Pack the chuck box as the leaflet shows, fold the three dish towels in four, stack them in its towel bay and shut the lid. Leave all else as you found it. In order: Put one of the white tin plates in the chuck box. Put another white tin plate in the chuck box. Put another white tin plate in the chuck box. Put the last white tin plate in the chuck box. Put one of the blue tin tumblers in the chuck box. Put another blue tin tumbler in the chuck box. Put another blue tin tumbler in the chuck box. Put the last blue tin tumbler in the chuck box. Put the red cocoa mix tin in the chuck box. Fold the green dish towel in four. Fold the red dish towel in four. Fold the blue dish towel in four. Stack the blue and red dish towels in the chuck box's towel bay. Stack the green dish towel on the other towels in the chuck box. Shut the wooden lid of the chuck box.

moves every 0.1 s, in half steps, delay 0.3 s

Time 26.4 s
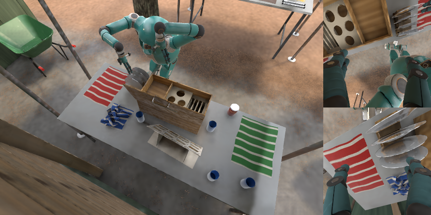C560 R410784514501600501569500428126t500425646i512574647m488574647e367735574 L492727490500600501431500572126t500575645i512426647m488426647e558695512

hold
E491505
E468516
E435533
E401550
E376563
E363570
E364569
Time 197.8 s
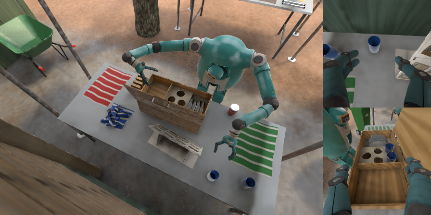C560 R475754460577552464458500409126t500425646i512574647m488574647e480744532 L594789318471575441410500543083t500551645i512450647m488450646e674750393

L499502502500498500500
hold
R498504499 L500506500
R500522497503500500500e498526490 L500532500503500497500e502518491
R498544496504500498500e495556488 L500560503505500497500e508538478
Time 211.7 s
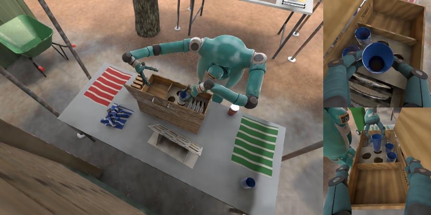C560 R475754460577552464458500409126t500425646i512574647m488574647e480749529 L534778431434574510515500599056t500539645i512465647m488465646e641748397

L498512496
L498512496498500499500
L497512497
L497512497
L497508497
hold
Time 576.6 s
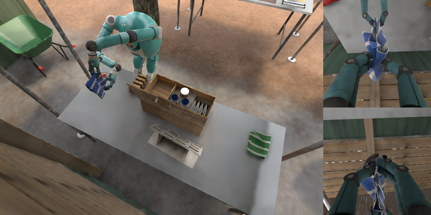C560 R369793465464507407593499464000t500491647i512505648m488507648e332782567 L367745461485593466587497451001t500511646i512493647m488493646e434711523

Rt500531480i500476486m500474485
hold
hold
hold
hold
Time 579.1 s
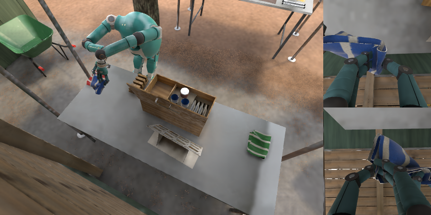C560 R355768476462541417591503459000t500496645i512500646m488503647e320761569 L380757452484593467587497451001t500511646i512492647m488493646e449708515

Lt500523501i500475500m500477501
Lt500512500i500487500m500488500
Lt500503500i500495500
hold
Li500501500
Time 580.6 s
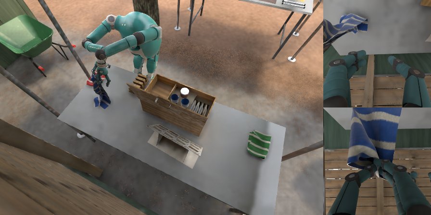C560 R354768476462541417591503459000t500496645i512500646m488503647e319762569 L380756451485593466587496451050t500534646i512467647m488467647e449708515

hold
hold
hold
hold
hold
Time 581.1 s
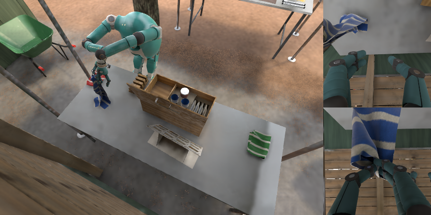C560 R354768476462541417591503459000t500496645i512500646m488503647e319762569 L380756451485593466587496451050t500534646i512467647m488467647e449708515

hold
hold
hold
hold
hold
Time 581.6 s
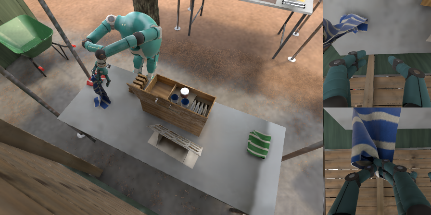C560 R354768476462541417591503459000t500496645i512500646m488503647e319762569 L380756451485593466587496451050t500534646i512467647m488467647e449708515

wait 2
R500490500509500496500 L508500512496514495500t500494500i500506500m500506500
R498482501518502492500 L517500523491528491500
R499476503521502488500 L523496527491534491500t500494500i500506500
R499480503523500487500 L523498527492534488500t500498499i500501499m500501499
R498480501523500487500 L521500526492532488500t500494499i500505499m500505499
R496478500524500489500 L518500525492532488500t500498500i500502500m500503500
R497478499522500490500 L519500527492534488500t500495499i500504499m500504499
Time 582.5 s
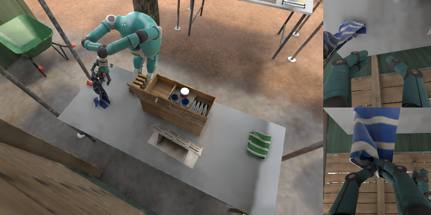C560 R354766477463551422591502459000t500496645i512500646m488503647e320758567 L383757455484592465577490437040t500529646i512472647m488471647e456704514

R498478501521502488500i500480488 L519498527492534488500t500501500i500500501m500501500
R498480501521502488500 L518502525490532487500
R498480501522500490500 L515502524488530488500i500499501
R498480501522500490500 L513504525488530488500
R498478501521500488500 L513504525488532488500
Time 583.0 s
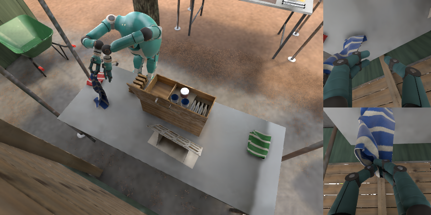C560 R354760477470570435591501459000t500496645i512500645m488503647e324750564 L389757462483591463552476418031t500524645i512476646m488476646e466699515

R496476500521502488500 L513504523486532489500
R496474502522502490500t500527482 L511504524484530490500
R498470501522500490500 L509508524483530488500
R498466501521500488500 L507508525483530488500e514484511
R496462502517500490500e527446496 L506506523484528490500
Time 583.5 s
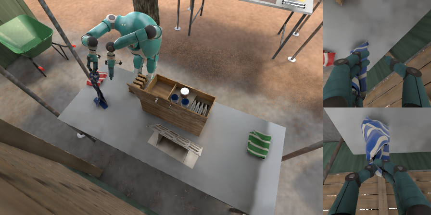C560 R353755477477584451591500458000t500496645i512500645m488503647e330742560 L392758468481588457523461411034t500526645i512475647m488475646e473696516

R496456502513500494500e525442502 L507508521482528490500
R496454502e519452502 L506510522482530489500e519502498
R499454503498500501500 L506508522482530489500e523510492
R497456503491502504500 L506510522482528490500
R497454503485502507500 L506508522481528491500
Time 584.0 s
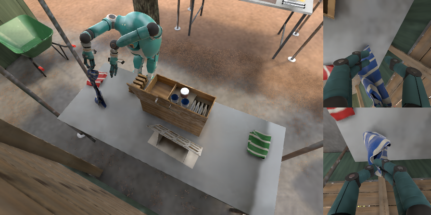C560 R352745478485593466591500458000t500496645i512500645m488503647e338729558 L394760474477583448495446416034t500526645i512475647m488475646e478693518

R497456503484500507500 L506510522480528489500
R497454503484500507500 L504510523482528489500e517508494
R498456501484500507500 L506510522482528490500e523518487
R500456500482500508500 L507510519481530491500
R499454503482500508500 L505508520481530491500
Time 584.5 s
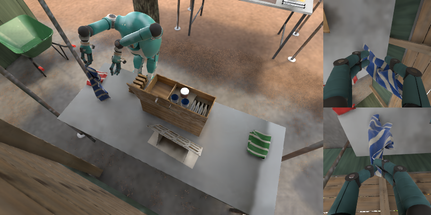C560 R352733479481589459591500458000t500496645i512500645m488503647e338722560 L396762480471575441467434432034t500526645i512475647m488475646e483694518

R497456503484500507500 L504510523482528489500
R497456503484500507500 L504510523482528489500
R498460501484500507500 L505508520482526490500
R500474500489500505500 L505506511489516494500
hold
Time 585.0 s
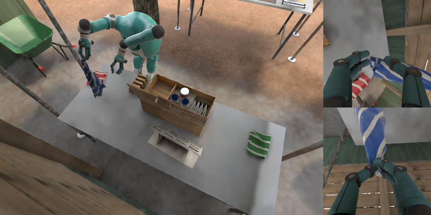C560 R351721479475580445591500458000t500496645i512500645m488503647e335719562 L397764485461568438445429456034t500526645i512475647m488475646e488696516

L500500500500502500500
hold
hold
hold
hold
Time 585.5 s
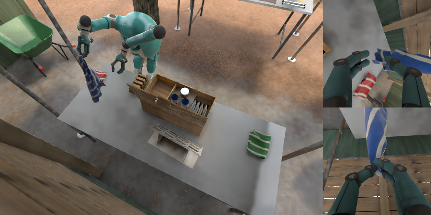C560 R351715479472574439591500458000t500496645i512500645m488503647e335717564 L397765488456564437437428470034t500526645i512475647m488475646e490697516

hold
hold
hold
hold
hold
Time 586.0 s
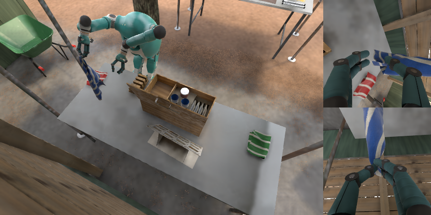C560 R351715479472575439591500458000t500496645i512500645m488503647e335717564 L397765488456564437437428470034t500526645i512475647m488475646e490697516

hold
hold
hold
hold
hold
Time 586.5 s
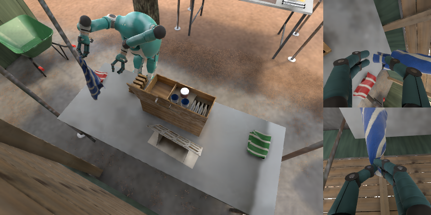C560 R351715479472575439591500458000t500496645i512500645m488503647e335717564 L397765488456564437437428470034t500526645i512475647m488475646e490697516

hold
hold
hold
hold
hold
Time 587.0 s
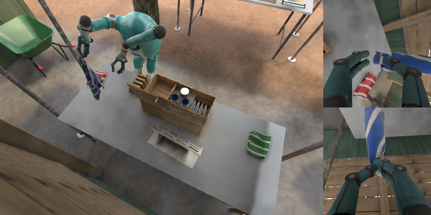C560 R351715479472575439591500458000t500496645i512500645m488503647e335717564 L397765488456564437437428470034t500526645i512475647m488475646e490697516

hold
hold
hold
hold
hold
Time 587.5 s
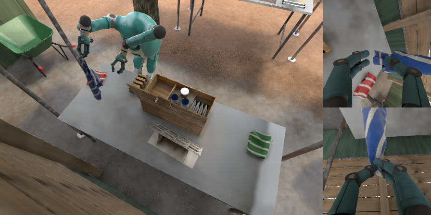C560 R351715479472575439591500458000t500496645i512500645m488503647e335717564 L397765488456564437437428470034t500526645i512475647m488475646e490697516

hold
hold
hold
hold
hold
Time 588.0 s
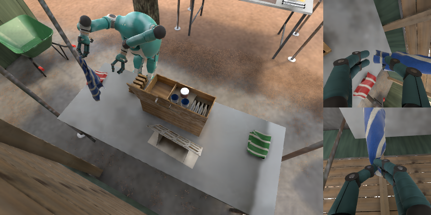C560 R351715479472575439591500458000t500496645i512500645m488503647e335717564 L397765488456564437437428470034t500526645i512475647m488475646e490697516

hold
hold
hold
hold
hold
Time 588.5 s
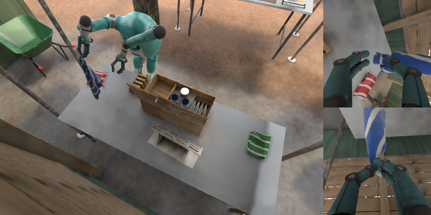C560 R351715479472575439591500458000t500496645i512500645m488503647e335717564 L397765488456564437437428470034t500526645i512475647m488475646e490697516

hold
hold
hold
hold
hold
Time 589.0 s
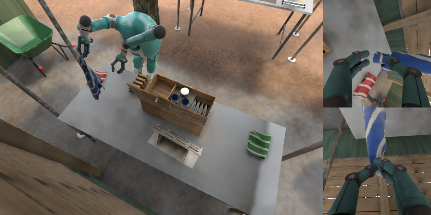C560 R351715479472575439591500458000t500496645i512500645m488503647e335717564 L397765488456564437437428470034t500526645i512475647m488475646e490697516

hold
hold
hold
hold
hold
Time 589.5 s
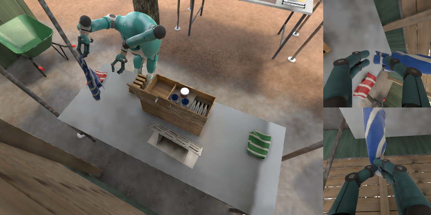C560 R351715479472575439591500458000t500496645i512500645m488503647e335717564 L397765488456564437437428470034t500526645i512475647m488475646e490697516

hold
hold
R500500504500486504500
R499500507502470510500
R497500508502464510500
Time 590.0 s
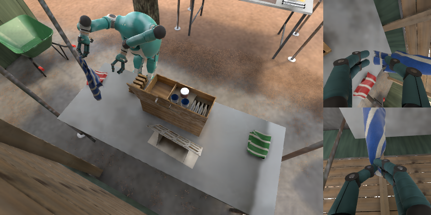C560 R351715479472575439591500458000t500496645i512500645m488503647e335717564 L397765488456564437437428470034t500526645i512475647m488475646e490697516

R499500507502464510500
R499500507502466510500
R501500506502466510500
R499500507503464512500
R499500507503464512500
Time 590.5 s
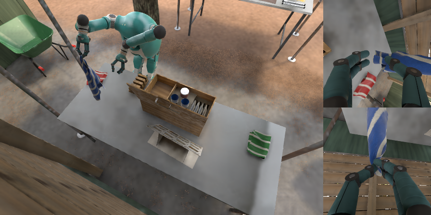C560 R351715480482574435598507481000t500496645i512500645m488503647e329719566 L397765488456564437437428470034t500526645i512475647m488475646e490697516

R499498507502466510500
R499500507502466510500
R501500506502464510500
R499500507501464511500
R499500507501464511500
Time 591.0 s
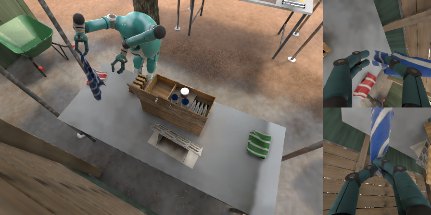C560 R351715482496574433598516513000t500496645i512500645m488503647e324721569 L397765488456564437437428470034t500526645i512475647m488475646e490697516

R499500507499466512500
R501500506499466512500
R501502506499464512500
R500500509498464510500
R500500509496466511500
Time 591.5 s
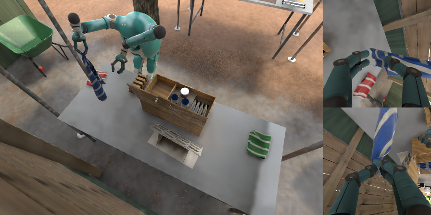C560 R351715484511575435586526544000t500496645i512500645m488503647e322723571 L397765488456564437437428470034t500526645i512475647m488475646e490697516

R499500507496466511500
R499500507496466511500
R501500506496466511500
R499500507494466511500
R502500508494464511500
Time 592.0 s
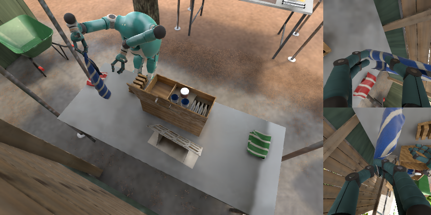C560 R352715486524575439564535568000t500497645i512500645m488503647e320725571 L397765488456564437437428470034t500526645i512475647m488475646e490697516

R500500509496464511500
R501500506496464511500
R501500506493466510500
R502500508493466510500
R502500508496468511500
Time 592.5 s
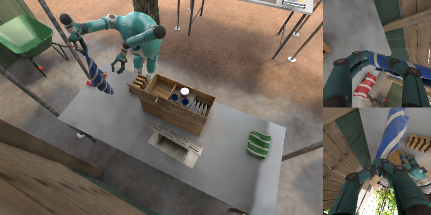C560 R352715489536575445535543583000t500497645i512499645m488504647e320725571 L397765488456564437437428470034t500526645i512475647m488475646e490697516

R502500504497480508500
hold
hold
hold
hold
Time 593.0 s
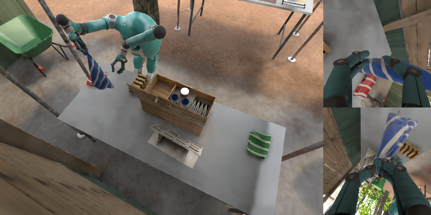C560 R352715490544577453508549587000t500497645i512499645m488504647e322724570 L397765488456564437437428470034t500526645i512475647m488475646e490697516

hold
hold
hold
hold
hold
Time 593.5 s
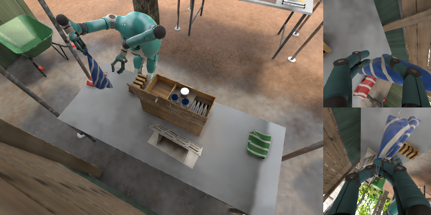C560 R352715490544577453507549587000t500497645i512499645m488504647e322724570 L397765488456564437437428470034t500526645i512475647m488475646e490697516

hold
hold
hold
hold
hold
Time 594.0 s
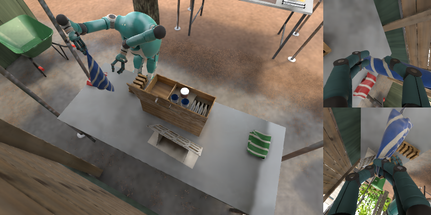C560 R352715490544577453507549587000t500497645i512499645m488504647e322724570 L397765488456564437437428470034t500526645i512475647m488475646e490697516

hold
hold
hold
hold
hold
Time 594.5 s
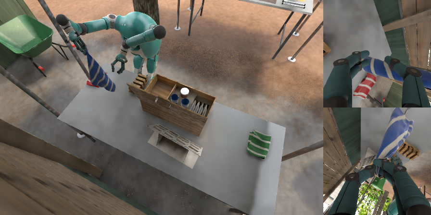C560 R352715490544577453507549587000t500497645i512499645m488504647e322724570 L397765488456564437437428470034t500526645i512475647m488475646e490697516

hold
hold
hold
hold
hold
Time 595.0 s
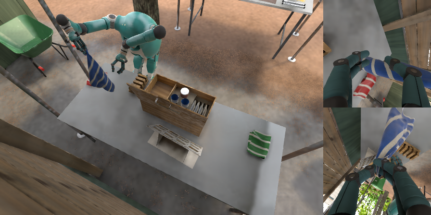C560 R352715490544577453507549587000t500497645i512499645m488504647e322724570 L397765488456564437437428470034t500526645i512475647m488475646e490697516

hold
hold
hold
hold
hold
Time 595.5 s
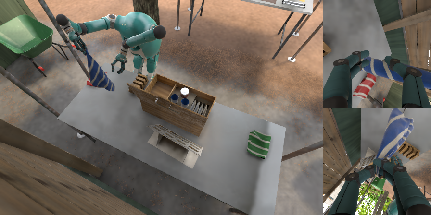C560 R352715490544577453507549587000t500497645i512499645m488504647e322724570 L397765488456564437437428470034t500526645i512475647m488475646e490697516

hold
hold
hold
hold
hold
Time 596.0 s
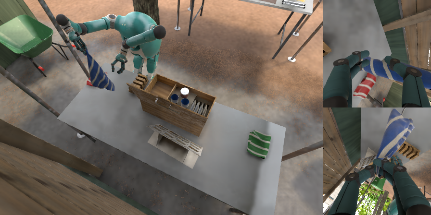C560 R352715490544577453507549587000t500497645i512499645m488504647e322724570 L397765488456564437437428470034t500526645i512475647m488475646e490697516

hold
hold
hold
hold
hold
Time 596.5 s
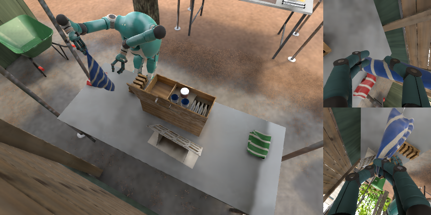C560 R352715490544577453507549587000t500497645i512499645m488504647e322724570 L397765488456564437437428470034t500526645i512475647m488475646e490697516

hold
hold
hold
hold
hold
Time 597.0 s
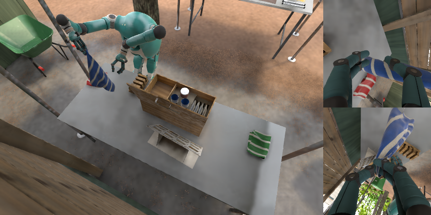C560 R352715490544577453507549587000t500497645i512499645m488504647e322724570 L397765488456564437437428470034t500526645i512475647m488475646e490697516

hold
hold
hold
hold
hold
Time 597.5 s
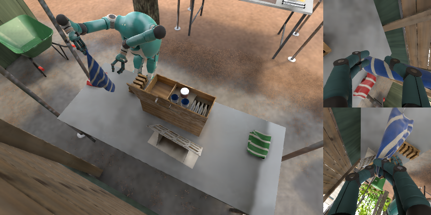C560 R352715490544577453507549587000t500497645i512499645m488504647e322724570 L397765488456564437437428470034t500526645i512475647m488475646e490697516

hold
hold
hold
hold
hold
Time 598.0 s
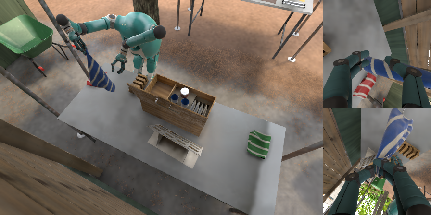C560 R352715490544577453507549587000t500497645i512499645m488504647e322724570 L397765488456564437437428470034t500526645i512475647m488475646e490697516

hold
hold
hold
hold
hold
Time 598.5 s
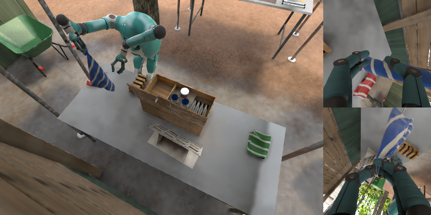C560 R352715490544577453507549587000t500497645i512499645m488504647e322724570 L397765488456564437437428470034t500526645i512475647m488475646e490697516

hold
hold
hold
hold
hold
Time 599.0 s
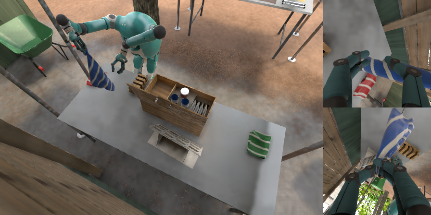C560 R352715490544577453507549587000t500497645i512499645m488504647e322724570 L397765488456564437437428470034t500526645i512475647m488475646e490697516

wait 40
R498502495e497496503 L488508512490506492500t500503500i500497499m500497500e473488504
R496506491498500501500 L476516524479514483500
R491508491 L469518529474516481500
R492508488498500501500 L470518527474516481500i500499500
R496508486 L470520527473516479500
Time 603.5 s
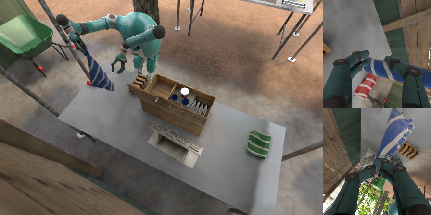C560 R352716490544577453507549587000t500497645i512499645m488504647e322724570 L396766489456564436435429473035t500526645i512474647m488475646e488696516

R497506488496500502500 L473520528475516479500e429492513
R495508489 L471520529475516479500e429492517
R493508490 L470518525473516479500e426496521
R494510487498502501500 L468520521473514479500
R494506487496502502500 L466518518474514481500
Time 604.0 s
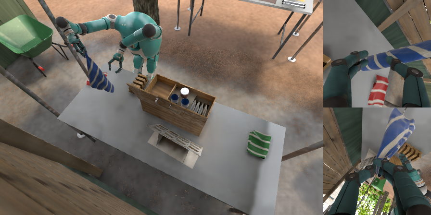C560 R351718487543576451507551586000t500497645i512499645m488504647e322724569 L388771496458555428420440501039t500529645i512472646m488472646e470694518

R495508489 L465522516473512479500
R495508489498500501500 L464522512471510480500
R494508487496500502500 L462522509471510480500
R494508487 L460522505471508480500e423524538
R495506489498502501500 L460524503469506481500e422526542
